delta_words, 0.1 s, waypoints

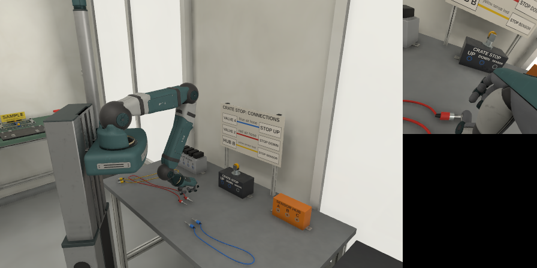R -75 750 1252, -5 94 34, 94 -7 34, 9, tips 18 30 106, 18 64 107, 6 43 74. Base. Camera 1625, 0 33 94, 100 1 0

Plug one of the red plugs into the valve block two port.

R left 16 down 20 away 2 tipaway 1 ccw 1 open 1t500500500i500500500m500500500 B500500500
